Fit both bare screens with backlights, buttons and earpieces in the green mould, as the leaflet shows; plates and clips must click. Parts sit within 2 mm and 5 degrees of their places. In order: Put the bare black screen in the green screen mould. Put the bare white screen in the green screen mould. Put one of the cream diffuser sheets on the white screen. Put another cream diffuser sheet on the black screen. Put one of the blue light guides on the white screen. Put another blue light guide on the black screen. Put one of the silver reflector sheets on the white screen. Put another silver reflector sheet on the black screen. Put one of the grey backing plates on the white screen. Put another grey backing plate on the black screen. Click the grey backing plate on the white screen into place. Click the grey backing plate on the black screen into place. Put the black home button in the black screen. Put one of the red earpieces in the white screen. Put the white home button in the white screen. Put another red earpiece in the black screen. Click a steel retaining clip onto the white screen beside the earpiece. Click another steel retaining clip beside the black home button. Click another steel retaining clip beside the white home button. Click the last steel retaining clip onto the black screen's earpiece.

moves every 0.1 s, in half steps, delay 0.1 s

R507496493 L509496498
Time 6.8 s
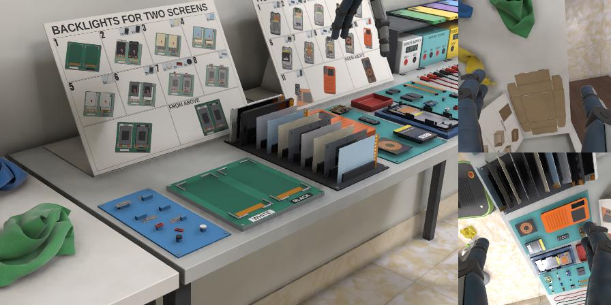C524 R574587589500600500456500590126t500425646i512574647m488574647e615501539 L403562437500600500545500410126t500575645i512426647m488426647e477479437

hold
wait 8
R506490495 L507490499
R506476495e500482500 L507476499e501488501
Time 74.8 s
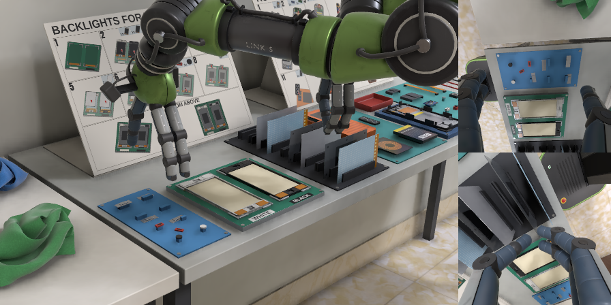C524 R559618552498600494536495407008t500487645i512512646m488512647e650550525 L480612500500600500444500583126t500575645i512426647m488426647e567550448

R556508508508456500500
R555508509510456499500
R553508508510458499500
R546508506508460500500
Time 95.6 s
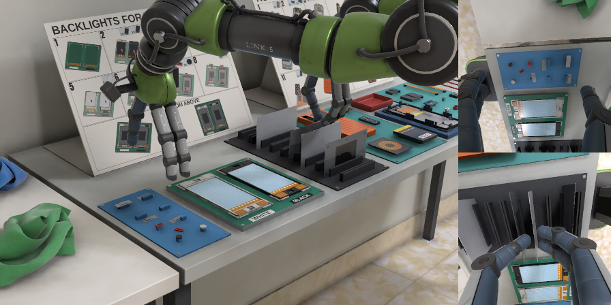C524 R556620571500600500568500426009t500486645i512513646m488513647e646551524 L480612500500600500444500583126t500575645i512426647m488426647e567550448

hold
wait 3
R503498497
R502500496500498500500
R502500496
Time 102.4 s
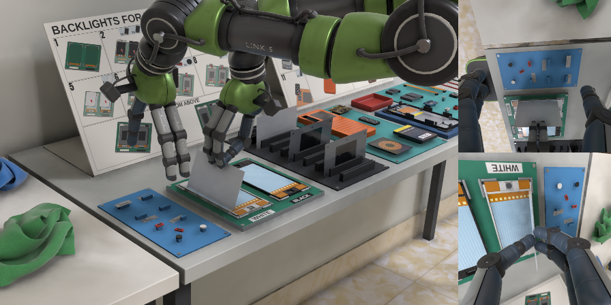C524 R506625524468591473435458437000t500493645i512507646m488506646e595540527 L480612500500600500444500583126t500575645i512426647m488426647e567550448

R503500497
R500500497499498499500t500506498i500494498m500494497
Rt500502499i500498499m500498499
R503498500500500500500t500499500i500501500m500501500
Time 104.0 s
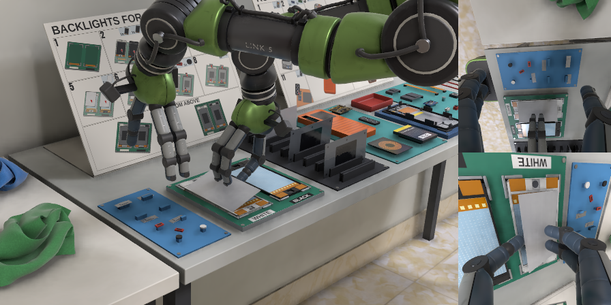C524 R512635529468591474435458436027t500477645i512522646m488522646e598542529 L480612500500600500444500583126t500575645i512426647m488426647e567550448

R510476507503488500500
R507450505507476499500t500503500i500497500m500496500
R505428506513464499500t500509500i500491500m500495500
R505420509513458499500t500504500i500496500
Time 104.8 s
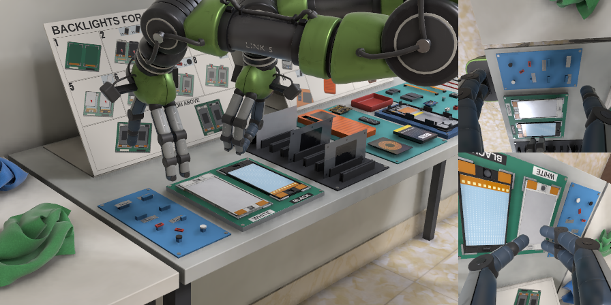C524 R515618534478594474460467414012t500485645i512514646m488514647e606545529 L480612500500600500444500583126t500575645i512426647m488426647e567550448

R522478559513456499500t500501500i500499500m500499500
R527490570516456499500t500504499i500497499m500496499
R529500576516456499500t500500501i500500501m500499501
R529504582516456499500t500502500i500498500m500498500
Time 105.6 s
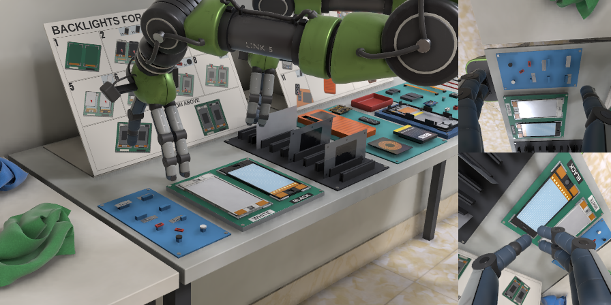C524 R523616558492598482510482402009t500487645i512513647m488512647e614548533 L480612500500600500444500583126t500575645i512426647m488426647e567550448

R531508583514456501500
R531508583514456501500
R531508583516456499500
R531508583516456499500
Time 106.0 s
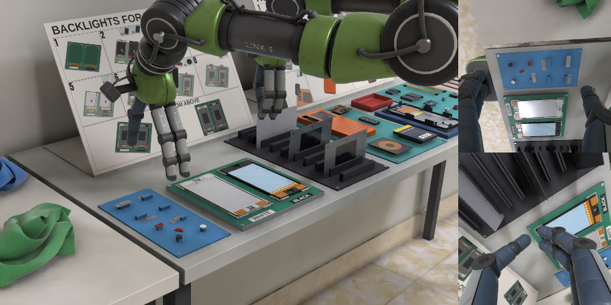C524 R528618572496599488535490407010t500486645i512513646m488513647e618548535 L480612500500600500444500583126t500575645i512426647m488426647e567550448

R531508583516456499500
R532508582514456498500
R530508573513460499500
R524506562511466500500
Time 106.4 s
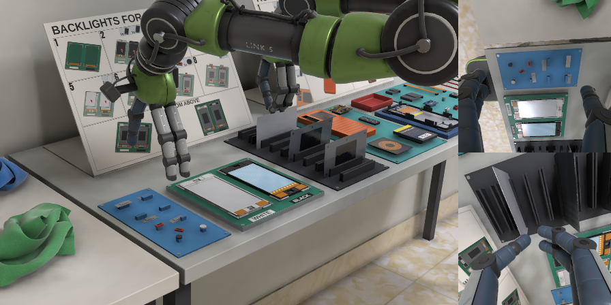C524 R533620587500600496558497419010t500486645i512513646m488513647e620549537 L480612500500600500444500583126t500575645i512426647m488426647e567550448

R517504539508480500500
R509500519
hold
hold
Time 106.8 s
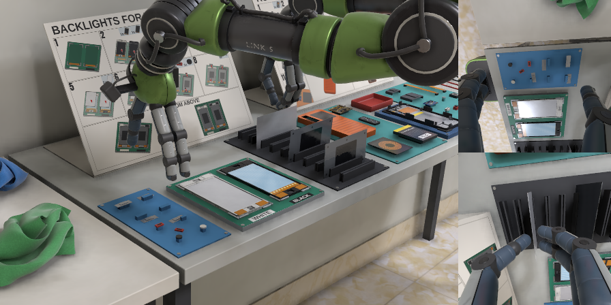C524 R536620594500600500567500426010t500486645i512513646m488513647e621549538 L480612500500600500444500583126t500575645i512426647m488426647e567550448

hold
R500512500500498500500
R497524500
R497532500
R499528499
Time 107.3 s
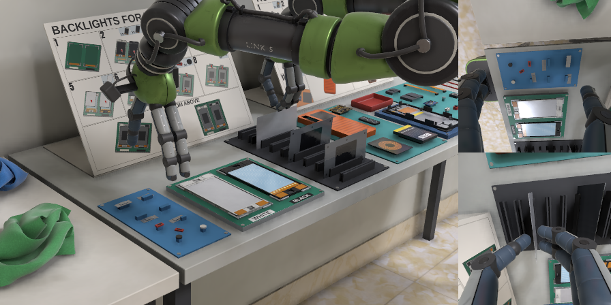C524 R535623594500600500568500427010t500486645i512513646m488513647e620548538 L480612500500600500444500583126t500575645i512426647m488426647e567550448

R501518499
hold
hold
Rt500504500i500496500m500496500
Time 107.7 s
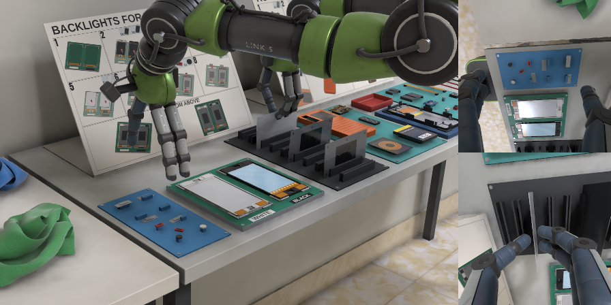C524 R535626594500600500568500427010t500486645i512513646m488513647e619548538 L480612500500600500444500583126t500575645i512426647m488426647e567550448

Rt500505500m500495500
Rt500505500i500495500m500495500
Rt500505500i500495500m500495500
R501494499t500504500i500495500m500495500
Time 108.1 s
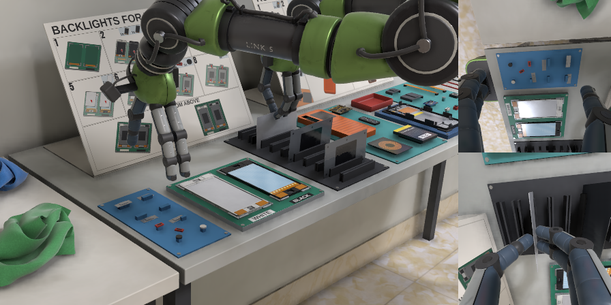C524 R535626594500600500568500427000t500491646i512508647m488508647e619548538 L480612500500600500444500583126t500575645i512426647m488426647e567550448

R501472499t500502499i500499499m500498499
R501442499t500506496i500497497m500496497
R501408499t500510495i500494497m500493496
R502388496499502501500t500510495i500493497
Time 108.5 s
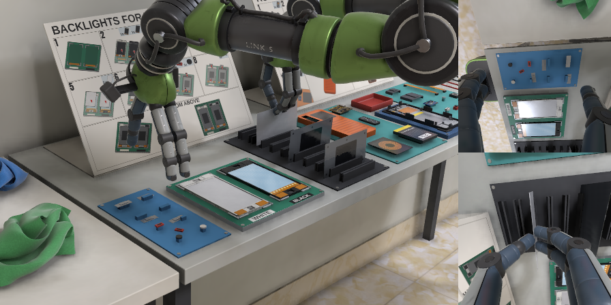C524 R535620594500600500568500427000t500493645i512507646m488507646e621549538 L480612500500600500444500583126t500575645i512426647m488426647e567550448

R497392479496512501500m500493497
R493414460494526500500t500508496
R488448443493538498500
R486476434492544500500
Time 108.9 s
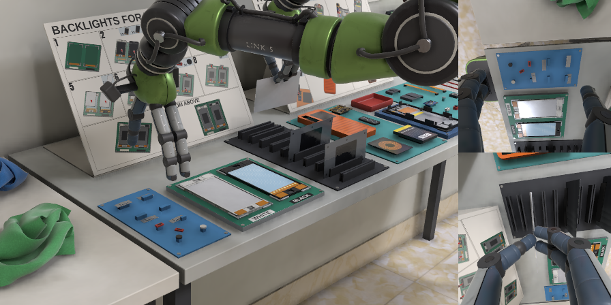C524 R534604590499600498561499421000t500494644i512507646m488507646e622549536 L480612500500600500444500583126t500575645i512426647m488426647e567550448

R484492433492546500500
R484500433492546500500
R486500431492546500500
R486502431492544500500
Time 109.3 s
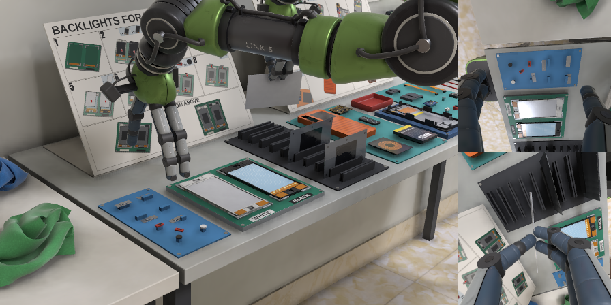C524 R531602578498600494538495408000t500494644i512507646m488507646e619549534 L480612500500600500444500583126t500575645i512426647m488426647e567550448

R486500431492544500500
R486502431492544500500
R486502431490546501500
R486502431490546501500
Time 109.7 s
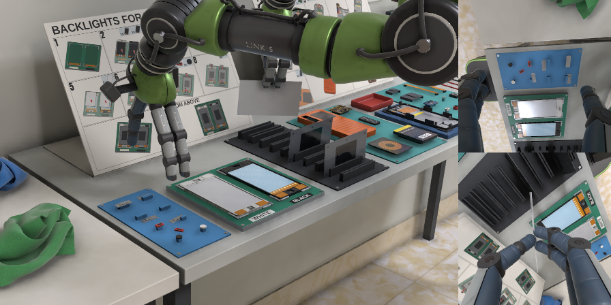C524 R529602567496599490513490401000t500494644i512507646m488507646e616548533 L480612500500600500444500583126t500575645i512426647m488426647e567550448

R486502431490546501500
R487502433492544500500
R489506434492544500500
R488510440492544500500
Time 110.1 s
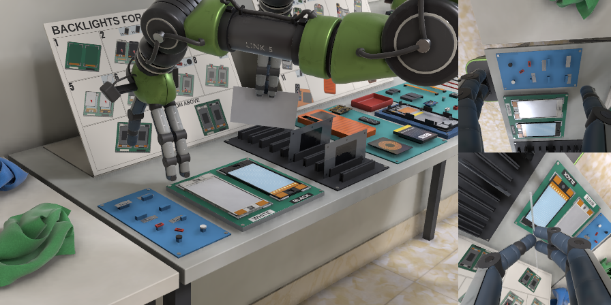C524 R526603555492599486486485402000t500494644i512507646m488507646e612547531 L480612500500600500444500583126t500575645i512426647m488426647e567550448

R490518444490546498500
R491526449489546500500
R492534456490546501500
R494540462490546501500
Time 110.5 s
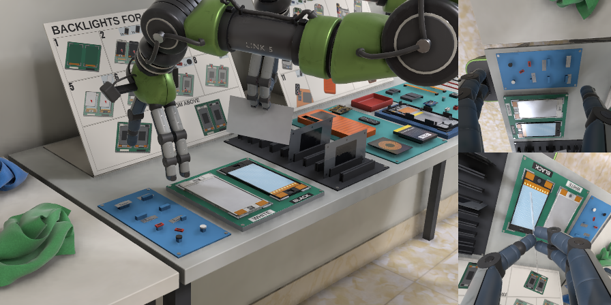C524 R523606545488598484460480410000t500494644i512507646m488507646e609546530 L480612500500600500444500583126t500575645i512426647m488426647e567550448

R497550470492546500500
R500556476492544500500
R501558483492540500500
R502554490493534501500
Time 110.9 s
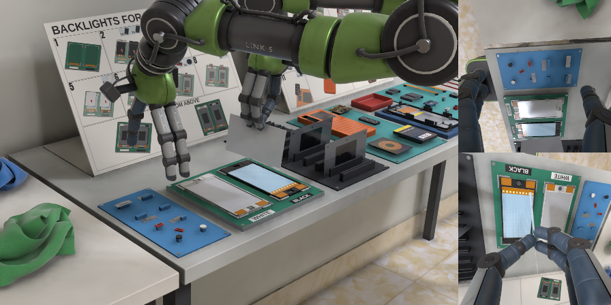C524 R522615540484597483438476425000t500494644i512507646m488507646e606545530 L480612500500600500444500583126t500575645i512426647m488426647e567550448

R502536496
R503518500
R503504500
hold
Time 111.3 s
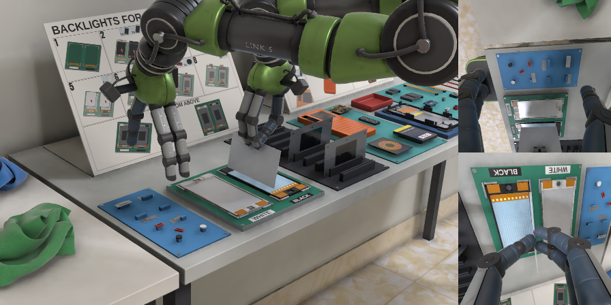C524 R522621539481597482430474434000t500494644i512507646m488507646e604545530 L480612500500600500444500583126t500575645i512426647m488426647e567550448

hold
R503502500501500501500
R504506502503500503500
R504512502
R504512502
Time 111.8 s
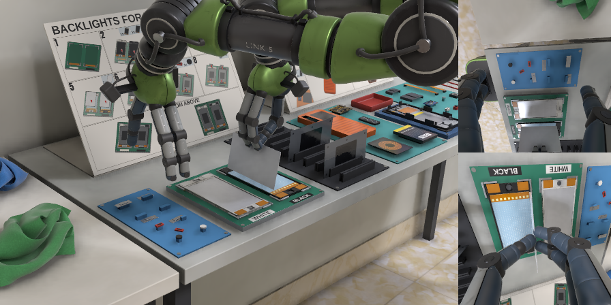C524 R522622540480597483430474433000t500494644i512507646m488507646e605545530 L480612500500600500444500583126t500575645i512426647m488426647e567550448

R503510500
R503506497
hold
R503500494t500507497i500492497m500492497
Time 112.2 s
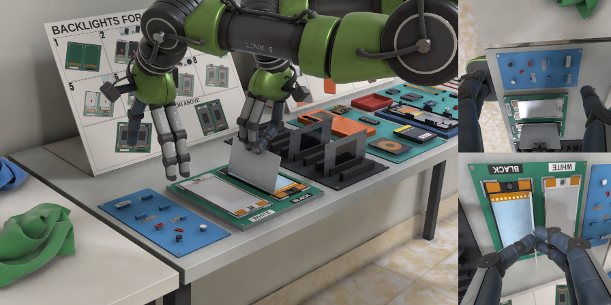C524 R522624540480597484430474433000t500494644i512507646m488507646e605545530 L480612500500600500444500583126t500575645i512426647m488426647e567550448

R502500496499498499500
R500500497t500505498i500494498m500494498
Rt500502499i500498499m500498499
R504498499501500501500t500499500i500501500m500501500
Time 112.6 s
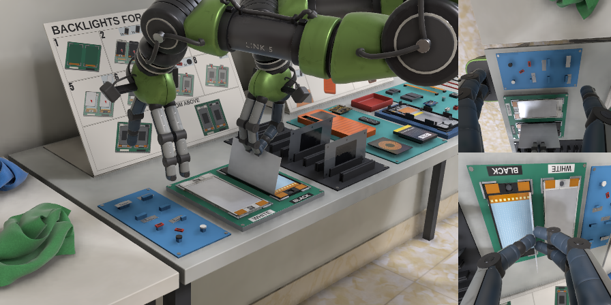C524 R522624539481597483430474433000t500493645i512507646m488506646e604544530 L480612500500600500444500583126t500575645i512426647m488426647e567550448

R511500503t500498500i500503500m500503500
R519504512t500497500i500504500m500504500
R526514522t500496500i500505500m500505500
R531526528t500488500i500512500m500512500
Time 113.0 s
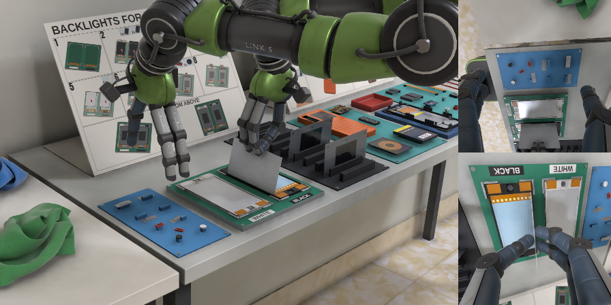C524 R524625540480597484431474433003t500490645i512510646m488510646e607545530 L480612500500600500444500583126t500575645i512426647m488426647e567550448

R533538527t500488500m500511500
R526546522
R519546515m500504500
R514540509
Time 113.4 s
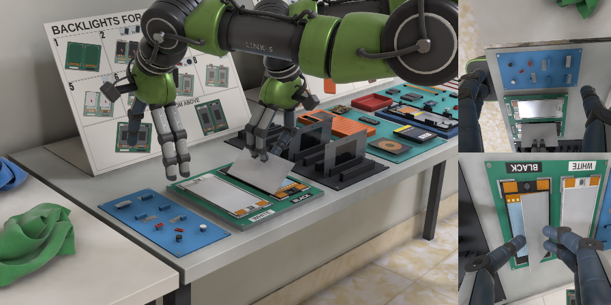C524 R528631544480597483431474433025t500478645i512520646m488521646e609546531 L480612500500600500444500583126t500575645i512426647m488426647e567550448

R511528506
R510516507i500501500
R510508507
R510500507500498500500
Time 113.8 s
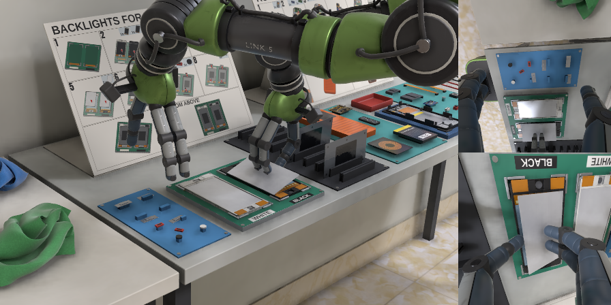C524 R530636546480597483430474433027t500477645i512522646m488522646e608546532 L480612500500600500444500583126t500575645i512426647m488426647e567550448

R508476506503488500500
R508450506506476500500t500503500i500497500m500496500
R510430505506466500500t500509500i500491500
R511424503507460499500t500504500m500496500
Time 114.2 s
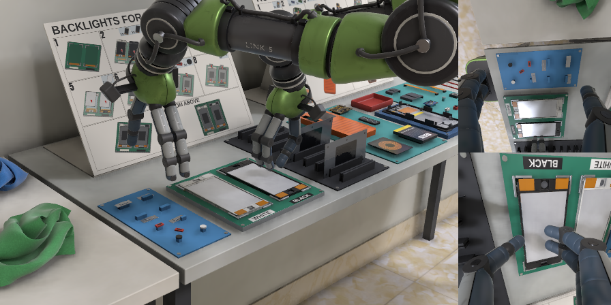C524 R531632547482597484436475427024t500479645i512520646m488520646e612547531 L480612500500600500444500583126t500575645i512426647m488426647e567550448

R515430505507456499500t500504500i500496500m500496500
R518442508510456499500t500503500i500497500m500496500
R525456510510456499500m500496500
R529466511508456500500t500501500m500499500
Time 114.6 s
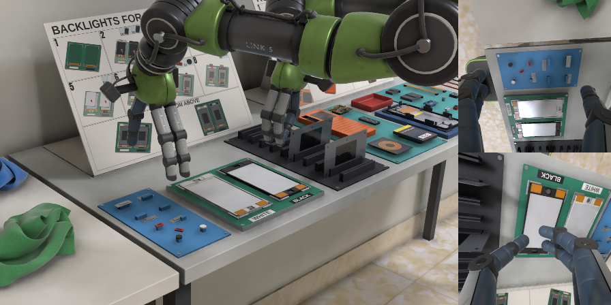C524 R533620548486598484457480412012t500485645i512514646m488515646e619549530 L480612500500600500444500583126t500575645i512426647m488426647e567550448

R535476511507454499500t500505499i500495499m500496499
R538484511507456499500t500501500i500499500m500499500
R540492514510456499500t500504499i500497499m500496499
R543496514508456500500t500498501i500502501m500500501
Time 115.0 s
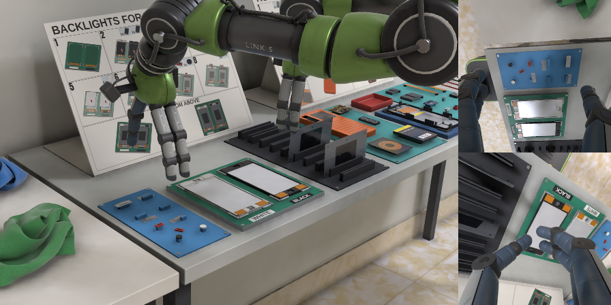C524 R539616550491599485481484403007t500488645i512511646m488513646e627550529 L480612500500600500444500583126t500575645i512426647m488426647e567550448

R546502515508456500500
R546504515508456500500
R546506515508456500500
R547508516508456500500
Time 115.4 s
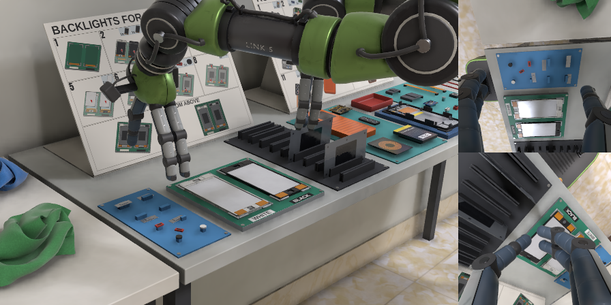C524 R546617553495599488507489401009t500487645i512512647m488513647e637551528 L480612500500600500444500583126t500575645i512426647m488426647e567550448

R549508515510456499500
R549508515510456499500
R549508515510456499500
R549508515508456500500
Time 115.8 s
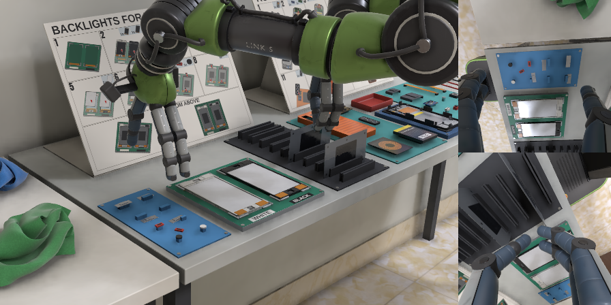C524 R554618556498600493533494406009t500486645i512512647m488513647e646551526 L480612500500600500444500583126t500575645i512426647m488426647e567550448

R546508515508456500500
R546508515508456500500
R545508513508458500500
R543506512507462499500
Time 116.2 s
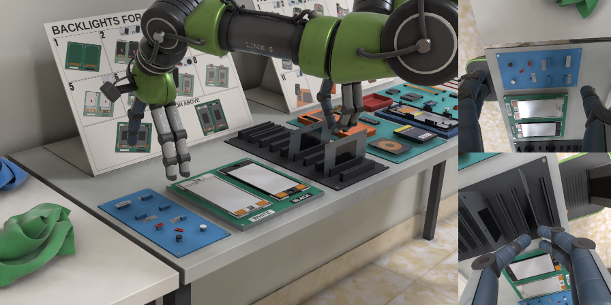C524 R562620558500600497556498417009t500486645i512512647m488513647e655549523 L480612500500600500444500583126t500575645i512426647m488426647e567550448

R529504508506474500500
R515502505503486500500
hold
hold
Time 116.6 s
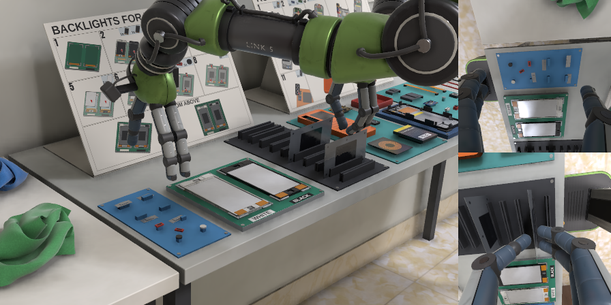C524 R567620560500600500568500426009t500486645i512512647m488513647e659548521 L480612500500600500444500583126t500575645i512426647m488426647e567550448

R501498499
hold
R501506499
R500518500
R499526501
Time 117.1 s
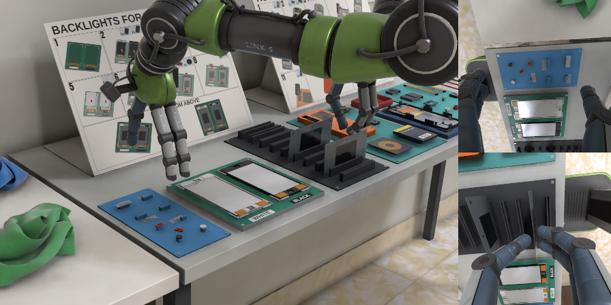C524 R567621560500600500568500426009t500486645i512512647m488513647e659548521 L480612500500600500444500583126t500575645i512426647m488426647e567550448

R500528500
R500522500
R501514499
R501504499500498500500
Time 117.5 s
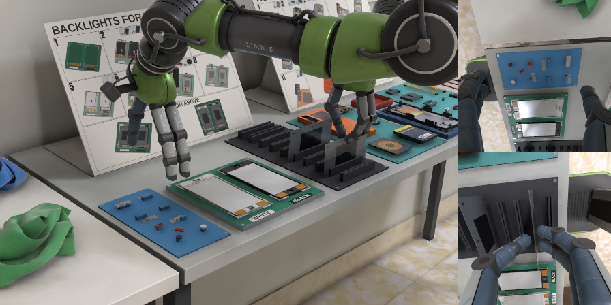C524 R566625560500600500568500426009t500486645i512512647m488513647e658549521 L480612500500600500444500583126t500575645i512426647m488426647e567550448

hold
Rt500505500i500495500m500494500
R501500499
R501500499t500505500i500494500m500494500
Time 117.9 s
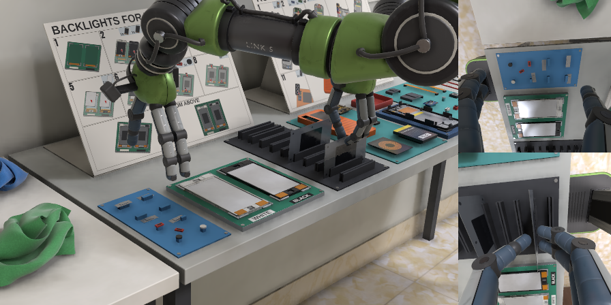C524 R566626560500600500568500427005t500489646i512510647m488510647e658549521 L480612500500600500444500583126t500575645i512426647m488426647e567550448

Rt500505500i500495500m500495500
R501484499t500504498i500497498m500496498
R501458499t500507496i500495497m500494497
R501422499t500510495i500492496m500492496
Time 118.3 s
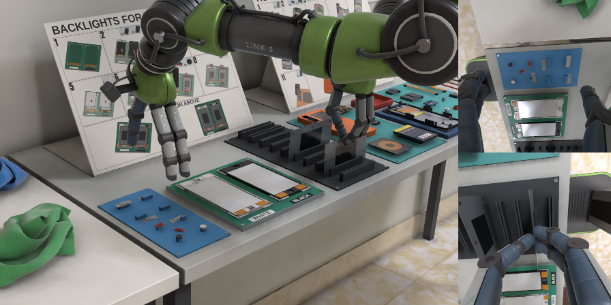C524 R566625560500600500568500427000t500492646i512507647m488506647e658549521 L480612500500600500444500583126t500575645i512426647m488426647e567550448

R501392499m500492496
R489386491497508500500
R468402480494520500500
R445434467489534500500
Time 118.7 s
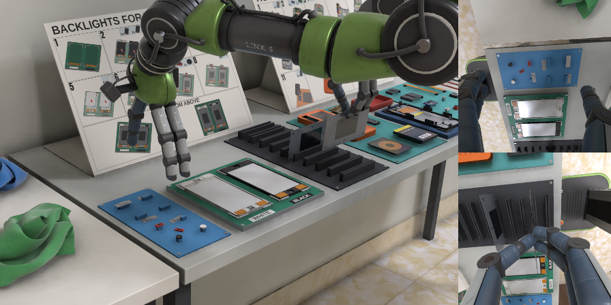C524 R565608560500600499567500425000t500493645i512506646m488506646e659549521 L480612500500600500444500583126t500575645i512426647m488426647e567550448

R431466460487540501500
R425488457486544499500
R424498456486544499500
R424500456486546499500
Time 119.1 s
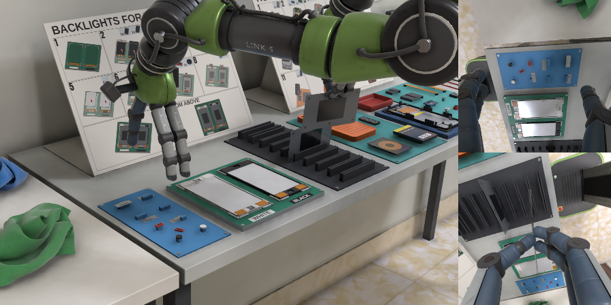C524 R554602553499600492548494412000t500493645i512506646m488506646e646551526 L480612500500600500444500583126t500575645i512426647m488426647e567550448

R425502455486546499500
R425502455486546499500
R425502455486544502500
R425502455486544502500
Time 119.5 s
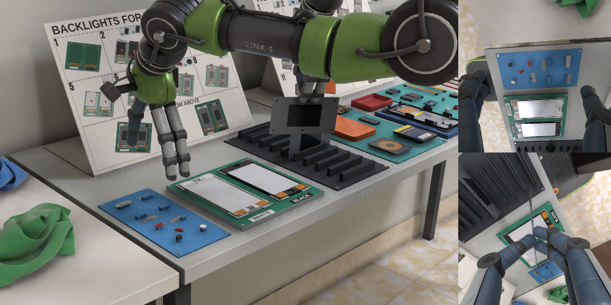C524 R541602545496599485522486404000t500493645i512506646m488506646e631551528 L480612500500600500444500583126t500575645i512426647m488426647e567550448

R427502456486544502500
R427502456484544501500
R427500456486544499500
R428502457486546499500
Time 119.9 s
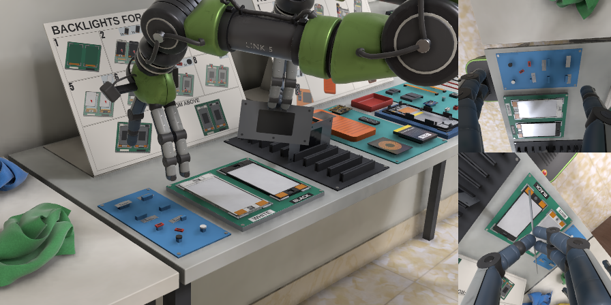C524 R527603538490597478497478403000t500493645i512506646m488506646e617548528 L480612500500600500444500583126t500575645i512426647m488426647e567550448

R430504456486546499500
R436512461486546502500
R442518464486544502500
R453528470486544502500
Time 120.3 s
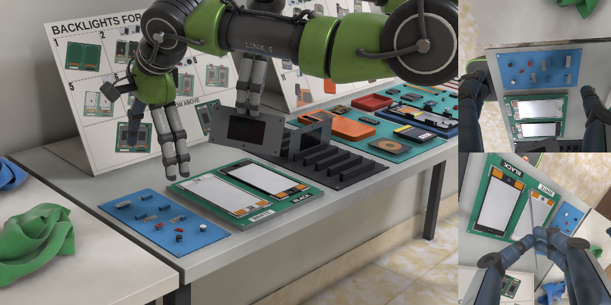C524 R515605530483595474471470409000t500493645i512506646m488506646e605545528 L480612500500600500444500583126t500575645i512426647m488426647e567550448

R460536474486544499500
R470548479486544499500
R477556483484544501500
R484562488486542502500
